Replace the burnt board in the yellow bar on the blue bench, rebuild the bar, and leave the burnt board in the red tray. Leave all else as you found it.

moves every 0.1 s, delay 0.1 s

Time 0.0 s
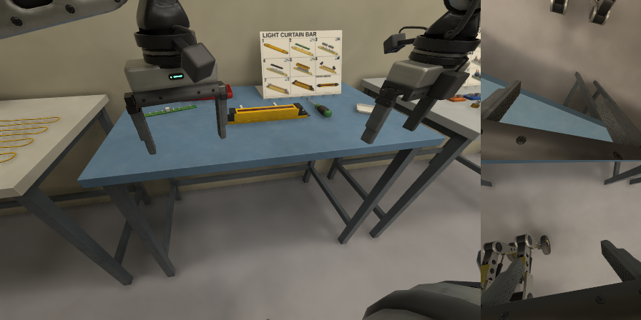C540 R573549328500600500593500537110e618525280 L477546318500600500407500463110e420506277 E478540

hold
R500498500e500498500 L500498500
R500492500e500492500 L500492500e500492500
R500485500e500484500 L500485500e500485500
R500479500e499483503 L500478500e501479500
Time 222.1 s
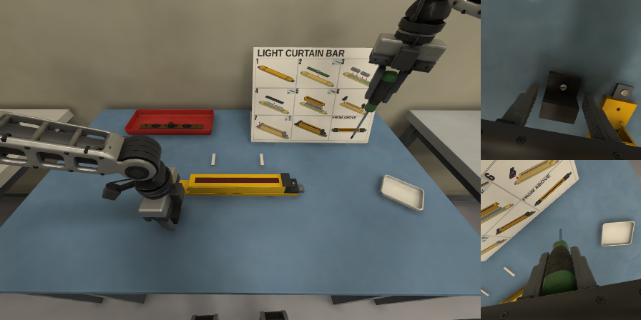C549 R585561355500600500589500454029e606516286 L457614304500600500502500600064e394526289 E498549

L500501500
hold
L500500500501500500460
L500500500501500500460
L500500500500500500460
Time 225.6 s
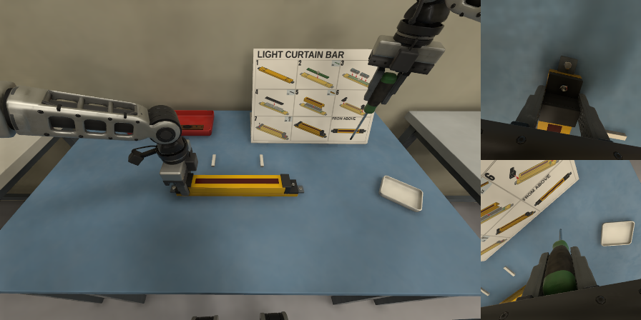C549 R585562355500600500589500454029e606516286 L461612325500600500502500600044e403527296 E498549

hold
L500501500500500500520
hold
hold
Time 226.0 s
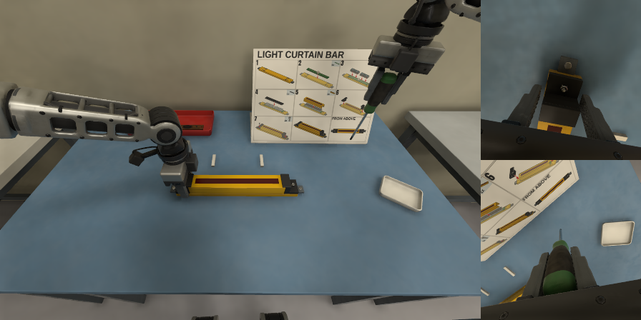C549 R585562355500600500589500454029e606516286 L461613325500600500502500600064e403527296 E498549

hold
L500499499
L500496499
R498500499500498500500 L500492500
R490501494500492500500 L500488500
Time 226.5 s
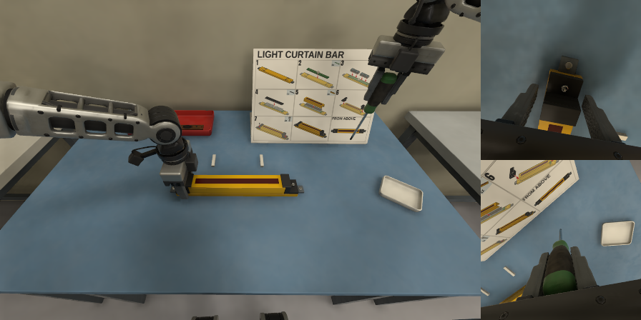C549 R585562355500600500589500455029e606516286 L461611325500600500502500600064e403526296 E498549

R479501489500484500500 L500484500
R467502483500476500500 L500482500
R460503479500470500500 L499481500
R457504478500467500500 L496476502
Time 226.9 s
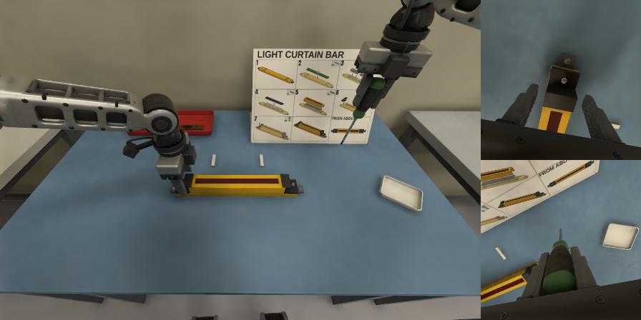C549 R569564347500600500600500494029e607517286 L461602325500600500502500600064e401522295 E498549

R457504478500467500500 L491470506
R456503477499467500500 L478473513e487488488
R456503477499467501500 L466480519500500500497e485491486
R457504478499468501500 L459487523e485495486
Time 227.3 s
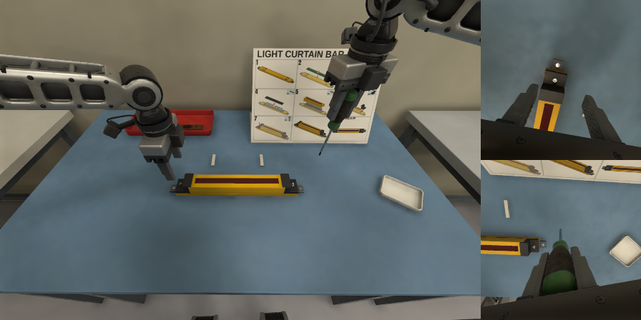C549 R550565337500600500590500543029e604517289 L450591332500600500502500600061e396517290 E498549

R460503479500469500500e486496511 L457490525
R468503483500475500500e488496509 L457492525
R478501488500483500500 L457491524
R489501494500492501500 L457491524
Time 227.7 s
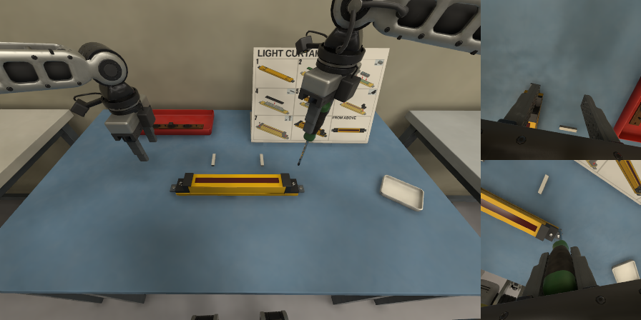C549 R538566331500600500572500570029e599516293 L432587343500600500502500600061e391517285 E498549

L457492525500500500496
R500500500499500500500 L458492525
L458492524
R500500500500500500500 L458492524e507500507
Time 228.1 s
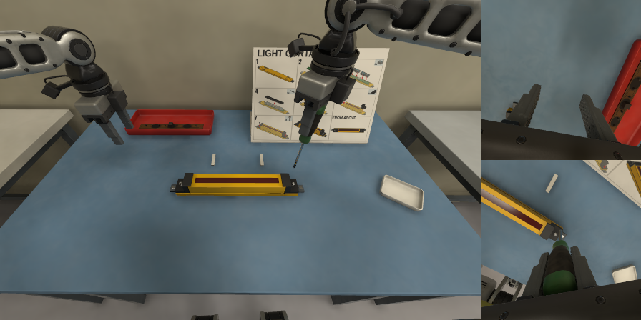C549 R537566331500600499571500570029e598516293 L415584353501600499502501600057e391519286 E498549

L460492523501500501500
L469492519
L478495513
L489498507
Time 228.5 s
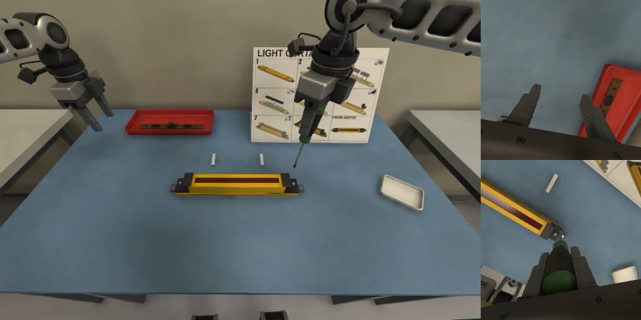C549 R537566331500600500571500570029e599516293 L402581361501600500502500600057e395519289 E498549

hold
L500500500
hold
R500500498
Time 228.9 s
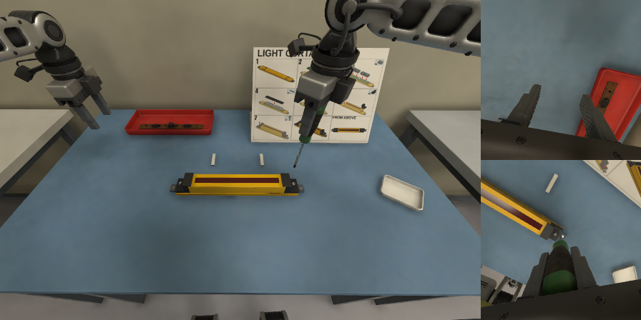C549 R537566331500600500571500570029e599516293 L401581362500600500502500600057e395519290 E498549

R500505488500499500500
R500510478
R500516481500499500500
R500518490500499500500
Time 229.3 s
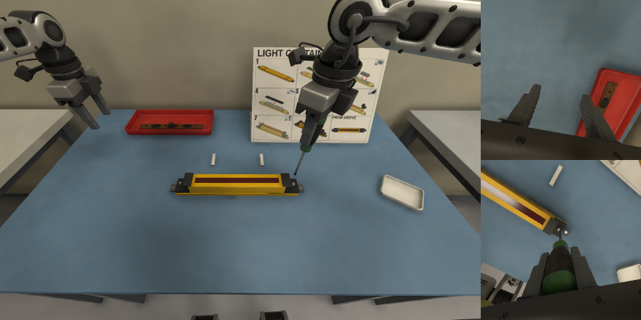C549 R537570324500600500570500571029e601518291 L401581362500600500502500600057e395519290 E498549

R500513496
hold
hold
hold
R500502501
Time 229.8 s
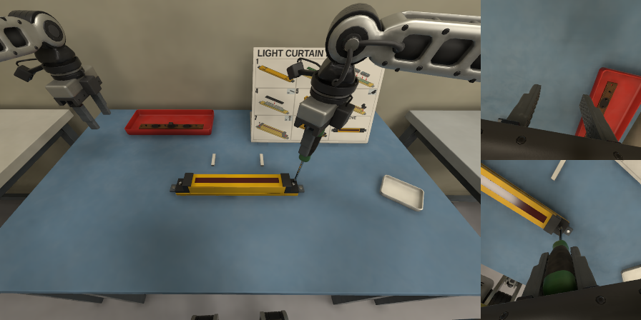C549 R537573323500600500570500572029e602519291 L401581362500600500502500600057e395519290 E498549

R500504501
R500504500
R500503499500504500500
R499502499500524500500
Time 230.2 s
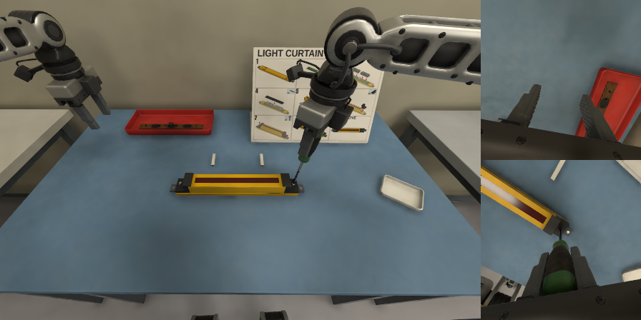C549 R537575323500600500570500571029e602520291 L401581362500600500502500600057e395519290 E498549

R499501500500546500500e499495500
R499501500500555500500
R499501500500557500500
R499501500500558500500
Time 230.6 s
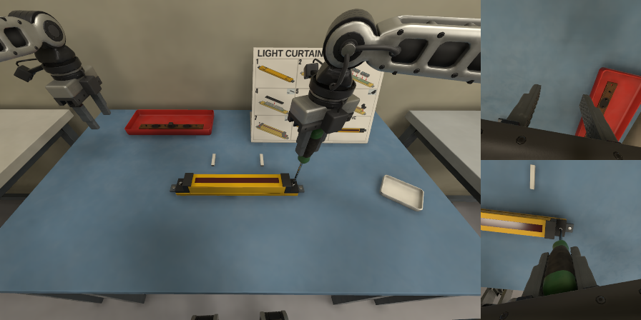C549 R537575323500600500599500512029e602519291 L401581362500600500502500600057e395519290 E498549

R499501500500558500500
R499501500500557500500e499495500
R499501500500557500500
R500501501500558500500
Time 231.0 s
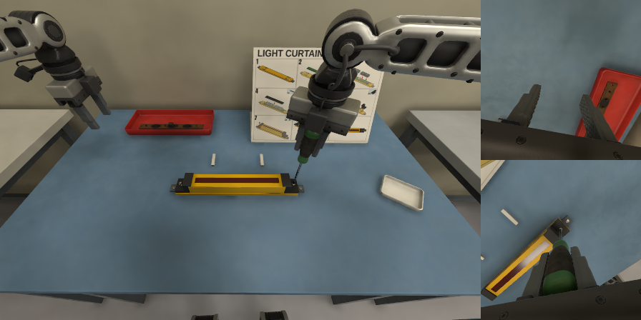C549 R537575323500600500574500432029e601517291 L401581362500600500502500600057e395519290 E498549

R500501501500558500500
R500501501500558500500e499496500
R500501501500557500500
R500501501500557500500
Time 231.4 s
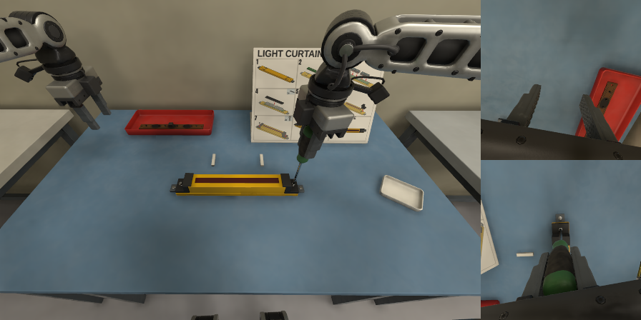C549 R537575324500600500485500401029e601516291 L401581362500600500502500600057e395520290 E498549

R500501501500558500500
R500501500500558500500e499494499
R500501500500557500500
R501501500500557500500
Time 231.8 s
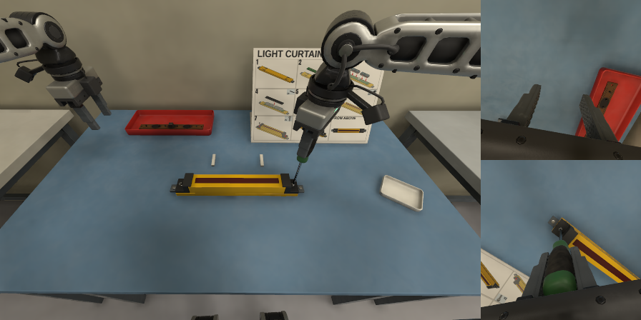C549 R537575324500600500415500448029e601514291 L401581362500600500502500600057e395520290 E498549

R501501500500558500500
R501501500500558500500
R501501500500558500500e499494499
R501501500500557500500
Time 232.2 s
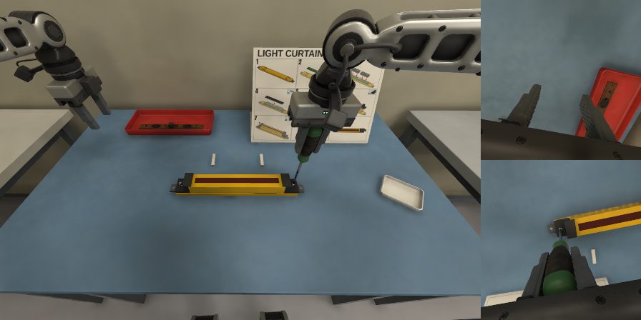C549 R537575324500600500402500521029e601513290 L401581362500600500502500600057e395519290 E498549

R500501500500553500500
R500501500500534500500
hold
hold
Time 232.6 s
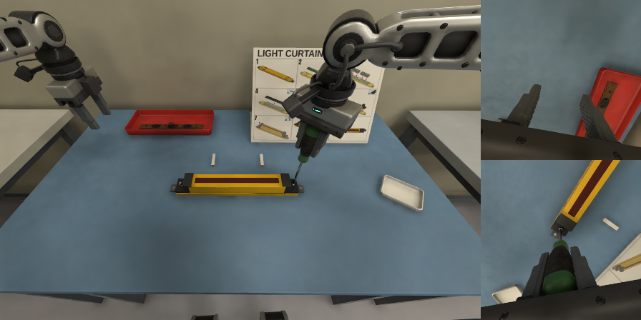C549 R537575324500600500433500574029e601512290 L401581362500600500502500600057e395519290 E498549

R500501500500500500500
hold
hold
R500498500500497500500
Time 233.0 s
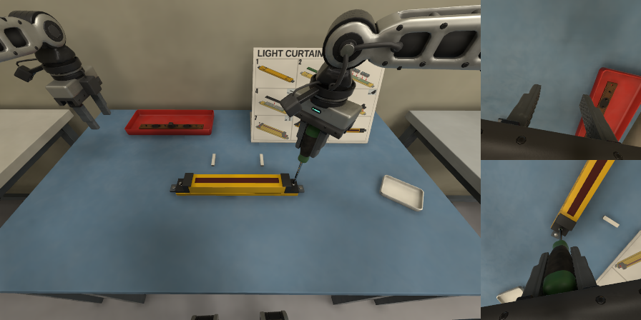C549 R537575324500600500433500575029e601512290 L401581362500600500502500600057e395519290 E498549

R500495500500496500500
R500495500
R500496501500495500500
R500498501500476500500
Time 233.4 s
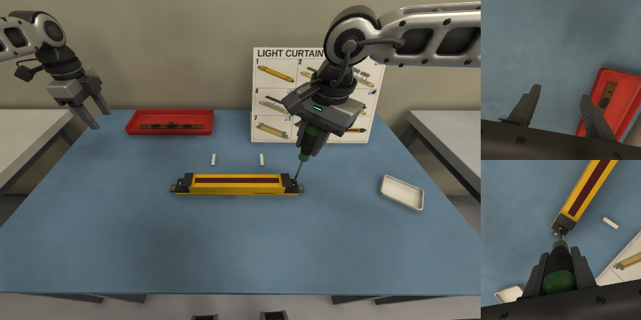C549 R537574324500600500430500572029e601511290 L401581362500600500502500600057e395519290 E498549

R499499500500455500500e499501501
R499500500500445500500
R499500500500443500500
R500500500500443500500
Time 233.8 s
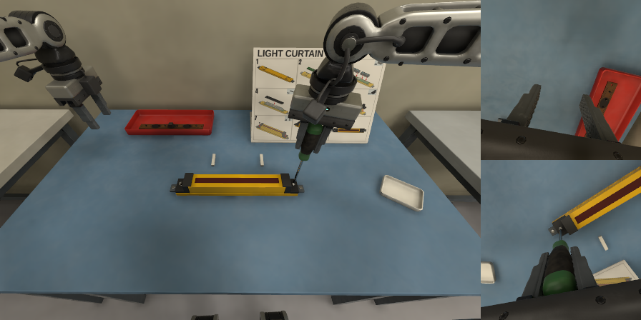C549 R537573324500600500400500503029e601513291 L401581362500600500502500600057e395519290 E498549

R500500500500443500500e501503500
R499500500500443500500
R499499499500443500500
R499500499499443500500
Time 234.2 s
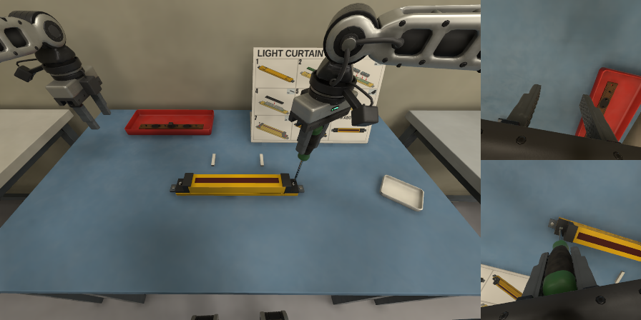C549 R537573324500600500433500426029e601515291 L401581362500600500502500600057e395519290 E498549

R500500500499443500500e500503501
R500500500500443500500
R500500499500443500500
R500500499500442500500e500501500
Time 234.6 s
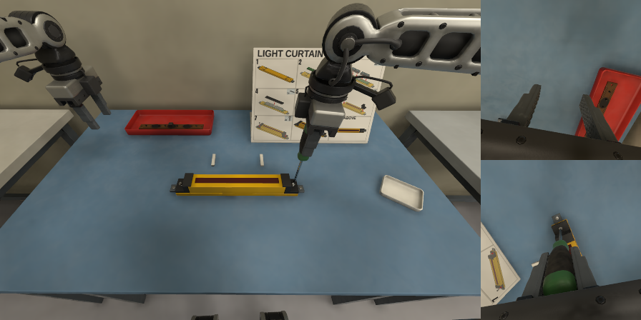C549 R537574324500600500501500400029e601517291 L401581362500600500502500600057e395520290 E498549

R500500499500442500500
R500500499500443500500
R501500499499443500500
R501500500499443500500
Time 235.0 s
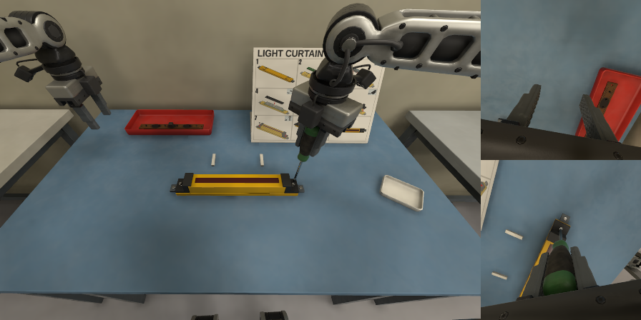C549 R537574323500600500577500436029e601518291 L401581362500600500502500600057e395519290 E498549

R501499500500443500500e500501500
R501500500500443500500
R501499500500443500500
R501500500500443500500
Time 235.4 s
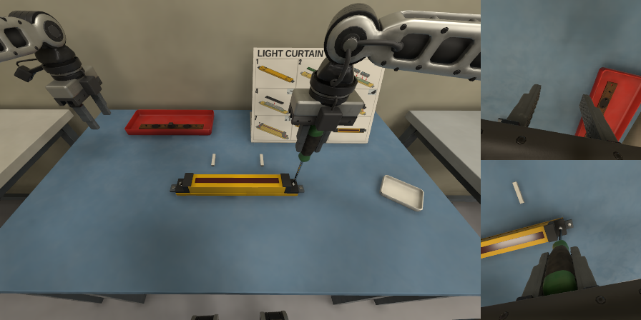C549 R537574323500600500599500517029e602519291 L401581362500600500502500600057e395520290 E498549

R500500500500447500500e500500500
R500500500500466500500
hold
hold
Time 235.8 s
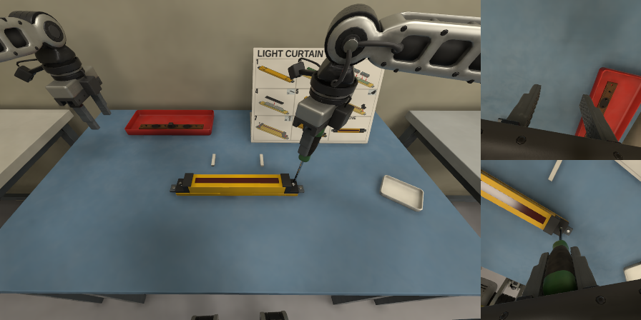C549 R537573323500600500570500571029e602520291 L401581362500600500502500600057e395520290 E498549

hold
R500503500
R500505500499499500500
R500505500
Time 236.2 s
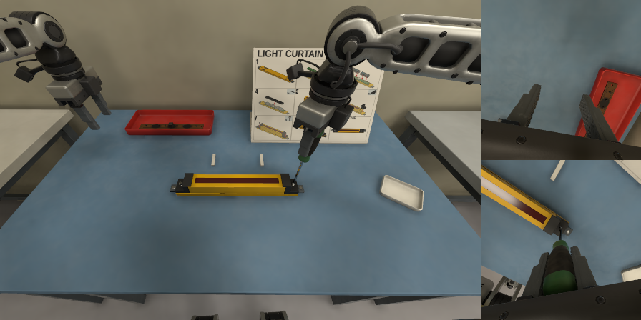C549 R537575323500600500570500572029e602520291 L401581362500600500502500600057e395520290 E498549

R500503500500504500500
R500502499500524500500
R500501499500546500500
R499502500500556500500
